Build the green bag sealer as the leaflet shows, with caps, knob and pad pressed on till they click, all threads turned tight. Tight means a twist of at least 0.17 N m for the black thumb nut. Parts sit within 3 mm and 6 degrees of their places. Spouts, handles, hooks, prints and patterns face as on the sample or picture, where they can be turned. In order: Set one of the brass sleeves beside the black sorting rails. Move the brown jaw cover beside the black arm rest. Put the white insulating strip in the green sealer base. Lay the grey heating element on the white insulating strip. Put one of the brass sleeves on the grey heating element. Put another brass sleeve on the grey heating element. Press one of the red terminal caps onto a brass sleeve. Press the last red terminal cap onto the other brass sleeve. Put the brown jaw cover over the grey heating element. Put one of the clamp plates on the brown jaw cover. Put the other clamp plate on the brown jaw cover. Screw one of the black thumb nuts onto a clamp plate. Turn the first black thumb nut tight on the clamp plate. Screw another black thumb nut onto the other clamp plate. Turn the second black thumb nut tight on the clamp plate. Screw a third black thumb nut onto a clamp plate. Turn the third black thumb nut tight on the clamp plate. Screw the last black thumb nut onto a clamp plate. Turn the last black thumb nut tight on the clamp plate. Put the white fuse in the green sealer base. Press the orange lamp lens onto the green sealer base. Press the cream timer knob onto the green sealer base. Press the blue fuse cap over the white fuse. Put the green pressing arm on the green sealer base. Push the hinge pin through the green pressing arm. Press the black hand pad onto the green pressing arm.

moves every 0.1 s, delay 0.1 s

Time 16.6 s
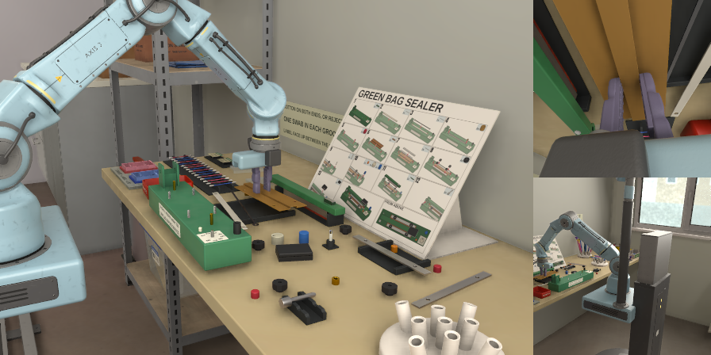C516 R501595547500600499414499449018e441492524

R507514503
R501509500
R500505500
R499502500
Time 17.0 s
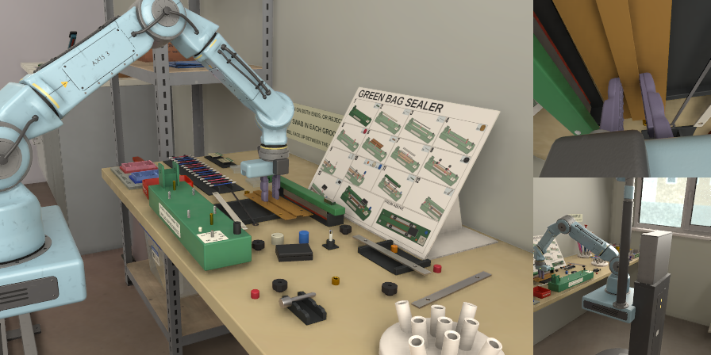C516 R504600549500600499412500452018e444499527

hold
hold
R500501500
R500501500500500500510
R500501500500500500506
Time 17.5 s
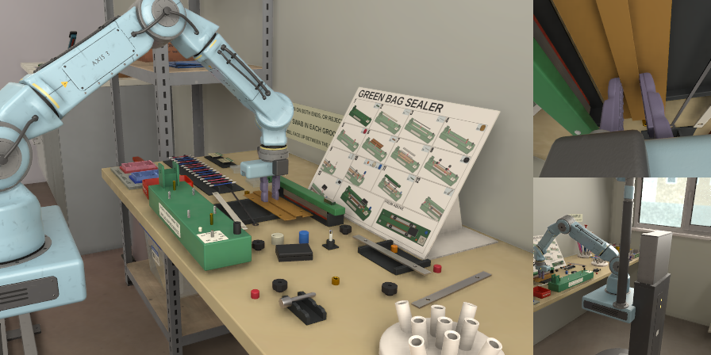C516 R504600549500600499412500452018e444499527

R500500500
hold
hold
R501499500
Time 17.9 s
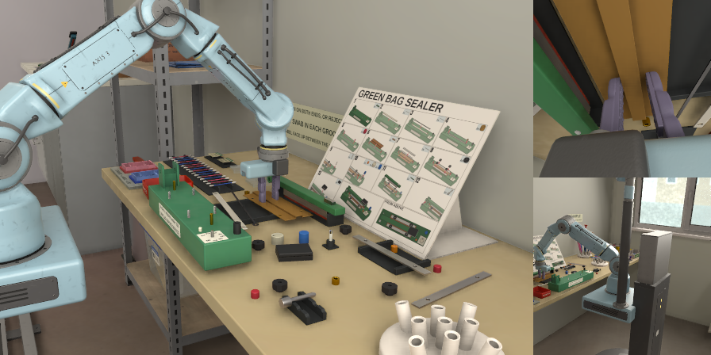C516 R504600549500600499412500452024e444499527

R502497501
R500491501500501500500
R494485501500502500497e494488495
R478481502500504500500
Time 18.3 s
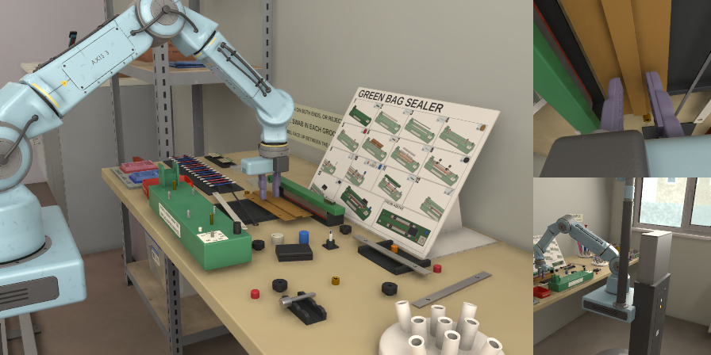C516 R504598549500600499412500453024e444498526

R464481504500506500500
R453487506500506500500
R450496505500506500500
R456506504500507500500
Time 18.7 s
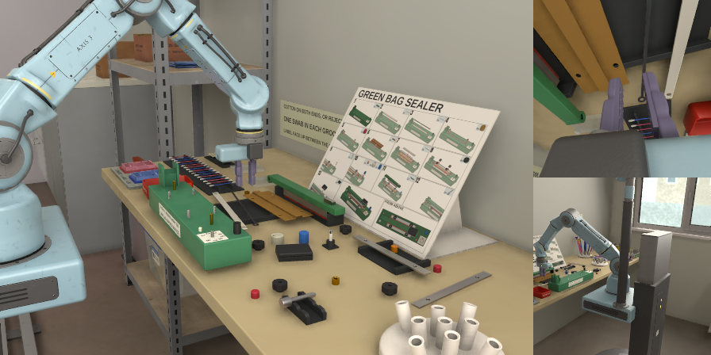C516 R487591551501600499408500460021e433488526

R466512504500506500500
R480515502500504500500
R491512501500503500500
R498507500
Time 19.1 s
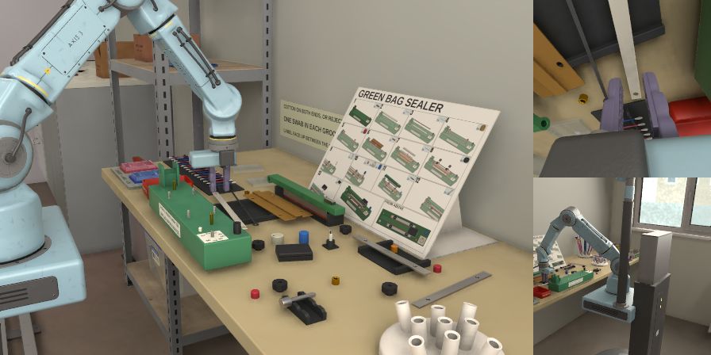C516 R475596552501600500405501468021e425485529

R500503500
hold
hold
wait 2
R500504501
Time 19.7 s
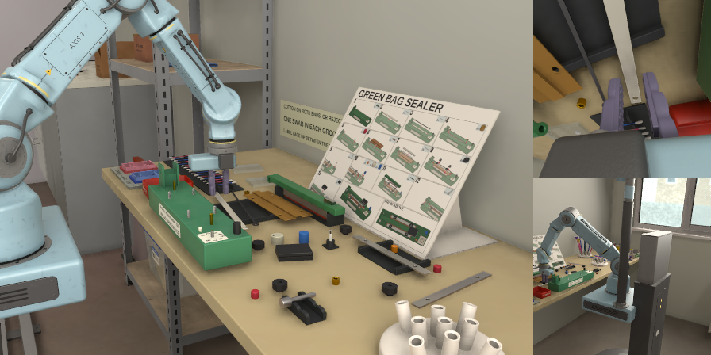C516 R475598552501600500405501469021e425486530

R499507502
R500508502
R500506501500499500480
R499503499
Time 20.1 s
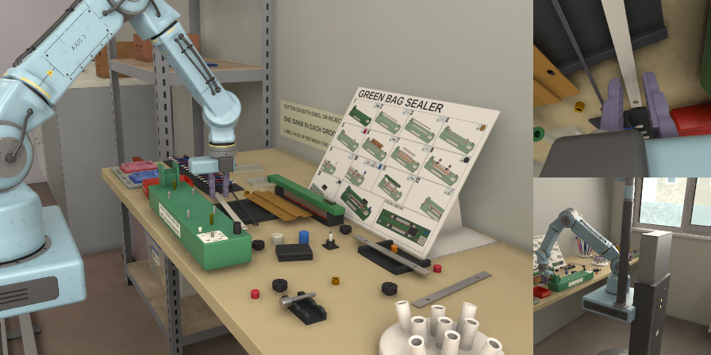C516 R475600553501600500405501469021e426487531

R498501499
hold
R499500500
hold
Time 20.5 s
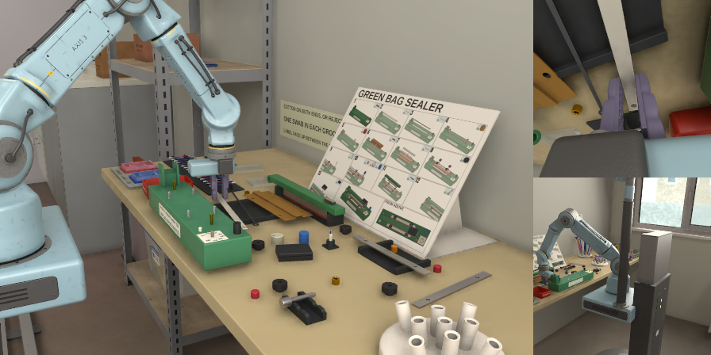C516 R474601553501600499405501468013e426487531

hold
hold
hold
R500493500
R499485499
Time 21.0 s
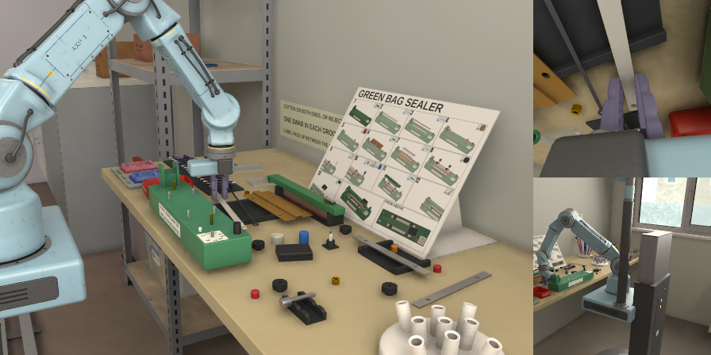C516 R474601553501600500405501468013e426487531

R496473494500499500500
R492465489500497501500
R487462483500497501500
R483463477499497500500
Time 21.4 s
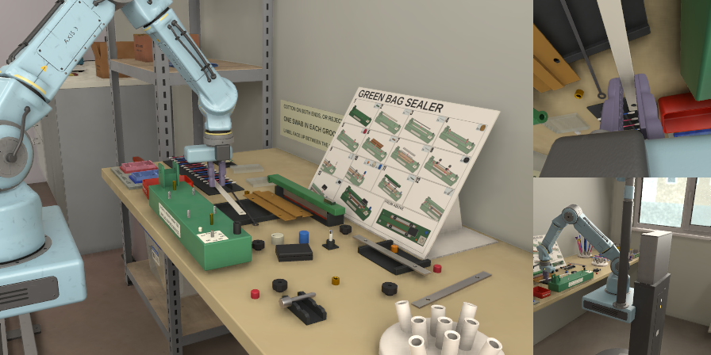C516 R472590550500600500406500466013e422480526

R479467472499496500500
R476473469500496501500
R474484466500497501500
R474496466499497500500
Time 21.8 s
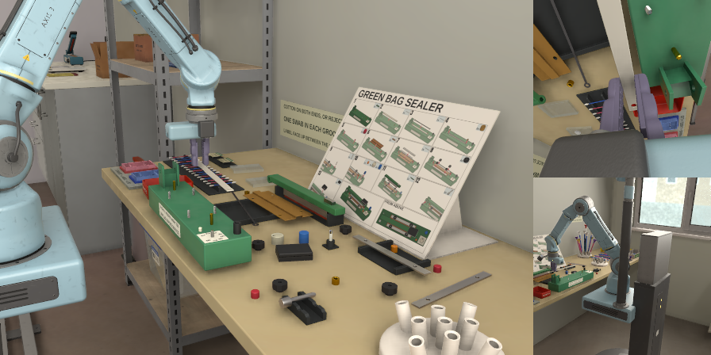C516 R463576539500600500408500461013e412467512

R481511475499497500500
R489521486500497501500
R496521494
R498514497500499500500
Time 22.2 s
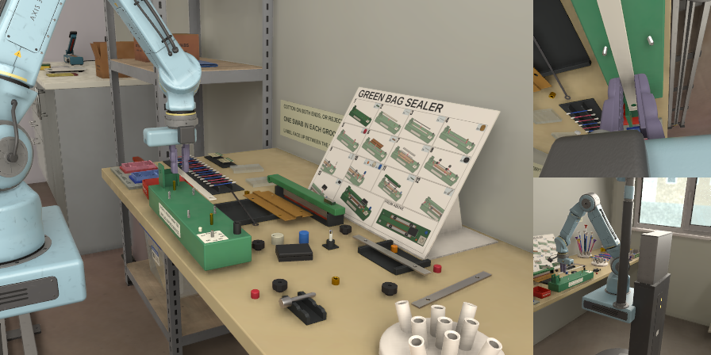C516 R455579528499600500410499456013e410463507

R499506500
R500502500
hold
hold
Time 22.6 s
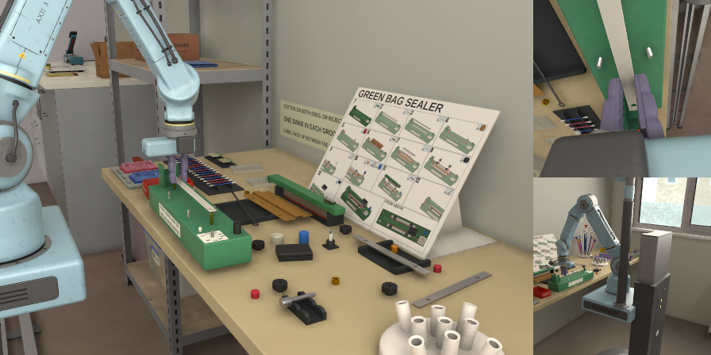C516 R454583527499600500410499456013e412465508

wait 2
R500502501501501500500
R500505501
R500506500
R500505500
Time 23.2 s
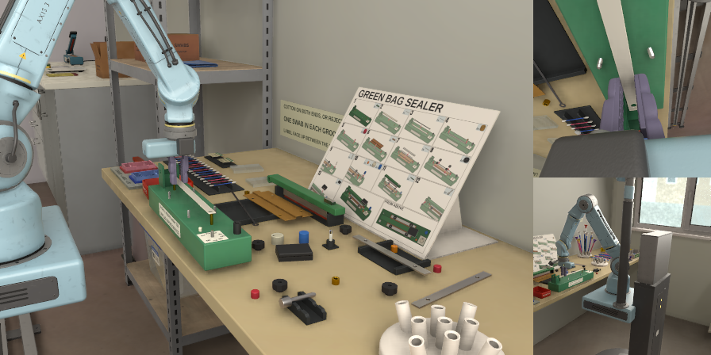C516 R454584527499600500410500456013e413465509

R500503500
R500502500501500500500
hold
R500502500500501500500
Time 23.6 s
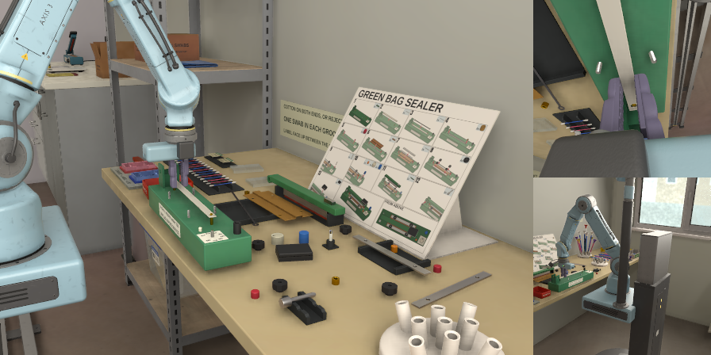C516 R454586527499600501410500456013e414466509

R500503500
R500504500500500500500
R500506500
R500509500
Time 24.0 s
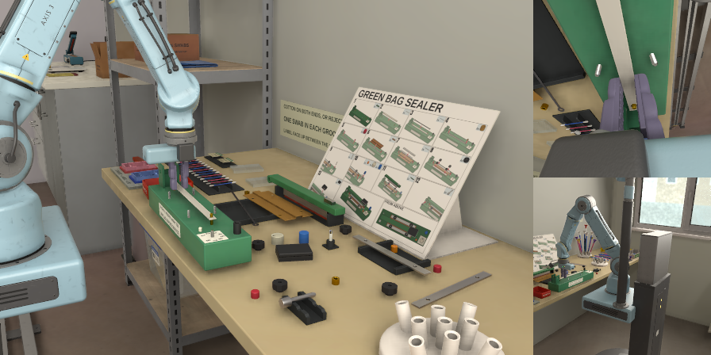C516 R454587527500600501410500457013e415466510

R500508500
R500504500
R500501500
hold
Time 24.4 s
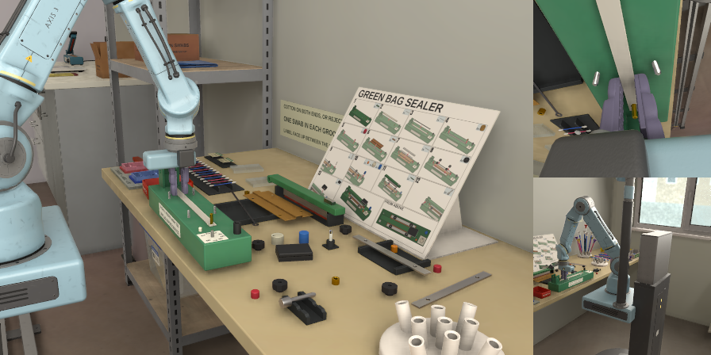C516 R454590527500600501410500457013e417468511

hold
R500500500500500500510
R500500500500500500506
hold
hold
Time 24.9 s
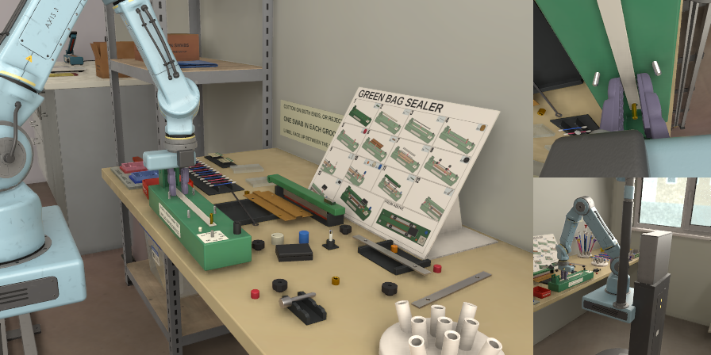C516 R454590527500600501410500457020e417468512

hold
R501498501
R503494502
R504489504
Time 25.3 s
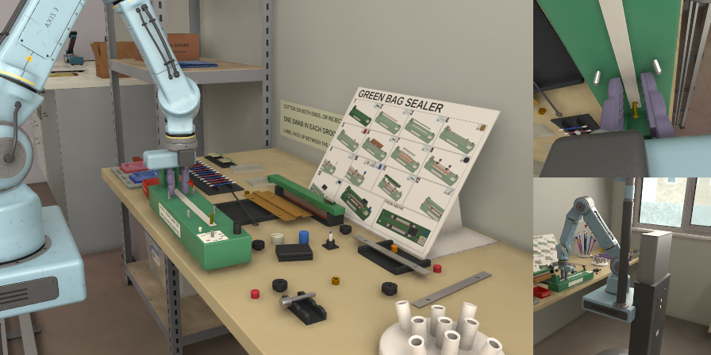C516 R454589527500600501410500457019e417468511

R511487512500502500493
R522489524500504500500
R532495533500505500500
R535502537500505500500
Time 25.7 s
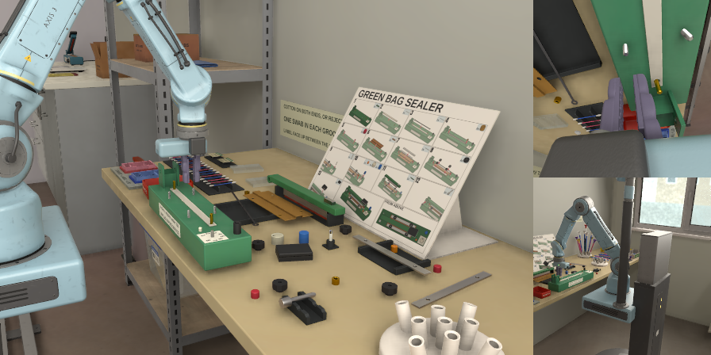C516 R462584535500600501408500460012e415468513

R535508537499505500500
R535514537499506499500
R530520531500506499500
R523524524500505499500
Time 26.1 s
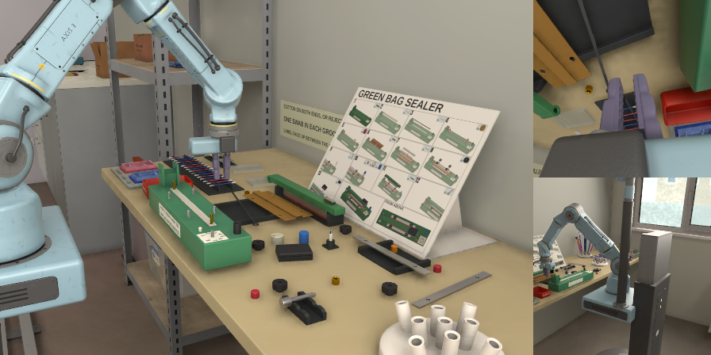C516 R477588551500600499405500468012e422480525

R515523515501504499500
R506518507501503500500
R502511501
hold
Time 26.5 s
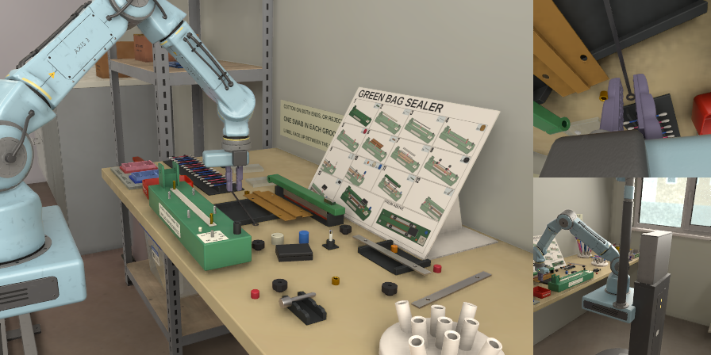C516 R482597557500600500404500473012e428490532

R500501500
hold
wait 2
R500504500
R500508501
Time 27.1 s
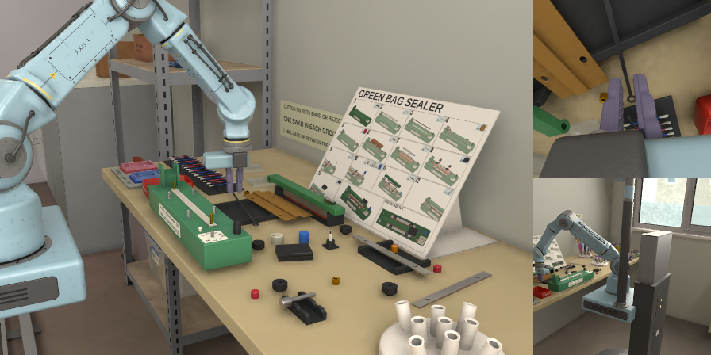C516 R482598557500600500404500473012e428490532

R500508501499500499500
R499506501500500499488
R498504500500500500500
R499502499
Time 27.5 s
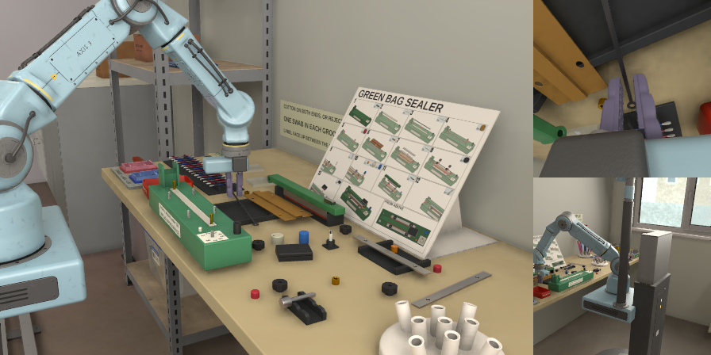C516 R482601557501600499404501473011e429492534

hold
hold
hold
hold
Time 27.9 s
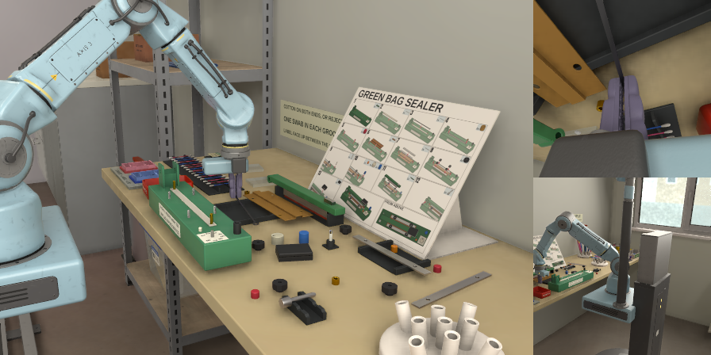C516 R482601557501600499404501473003e429492534

hold
R499493500
R498485498500499500500
R493474493500498500500
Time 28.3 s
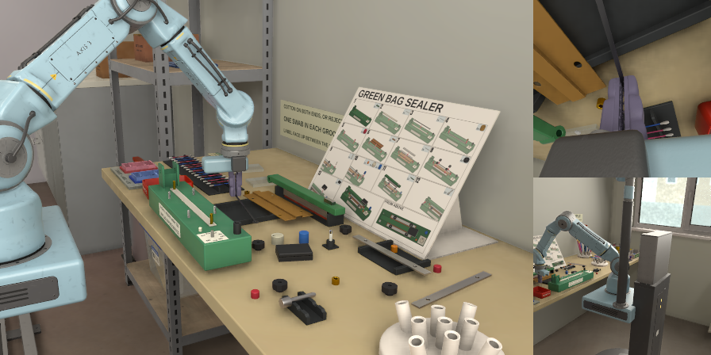C516 R482599557501600499404501473003e428492534

R488468486500496500500
R480467478500496500500
R474472471500496500500
R471478468500495500500
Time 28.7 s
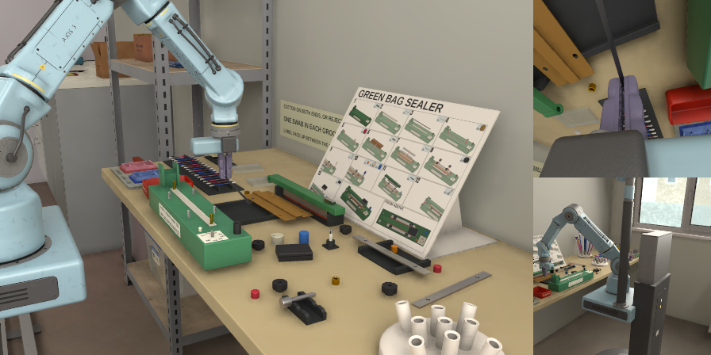C516 R475586549501600500405501468003e422480526

R469483467499495500500
R469488466499496501500
R469493466500496501500
R473500470500495500500
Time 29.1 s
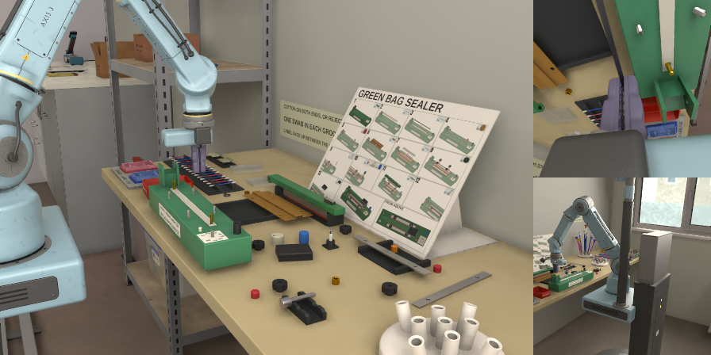C516 R461579534501600500408501462003e413468514

R479506478499496500500
R488510487499498500500
R495510494500499500500
R499506498
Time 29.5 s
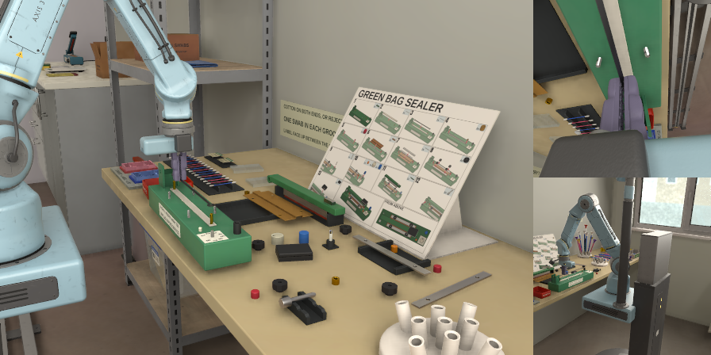C516 R453582526501600500410501457003e410464508

hold
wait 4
R500500501
hold
hold
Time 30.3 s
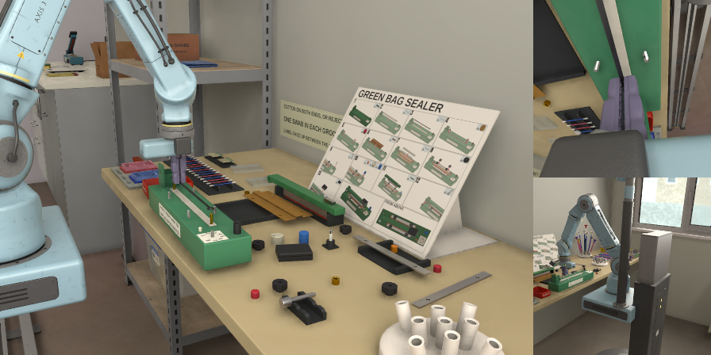C516 R453583526501600500410501457003e411464508

hold
R500503500501499501500
R500505500
R501506500
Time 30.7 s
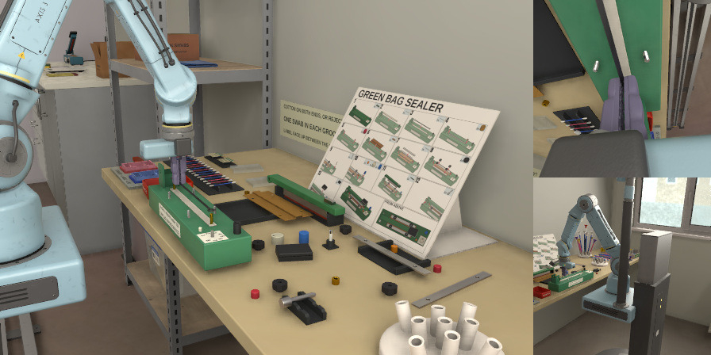C516 R453584526500600501410500456003e412464508

R500505500
R500503500
R500502500501499500500
R500502500
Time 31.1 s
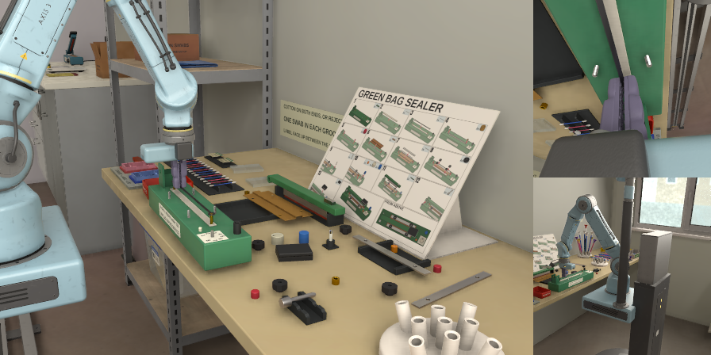C516 R453586526500600501410500456003e413465509

R500502500500500500500
R500502500
R500503500
R500505500
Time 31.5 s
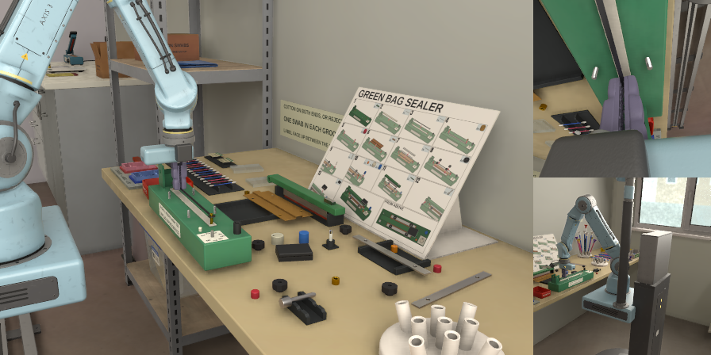C516 R453587526500600501410501456003e414466510

R500507500
R500506500
R500504500
hold
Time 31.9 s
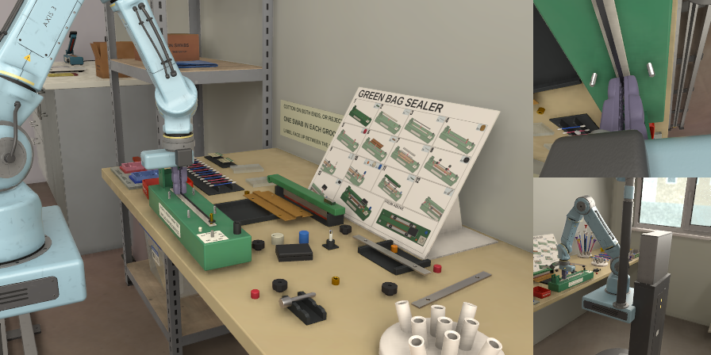C516 R453589526500600501410500456003e416467511

hold
hold
R500500500500500500510
R500500500500500500506
hold
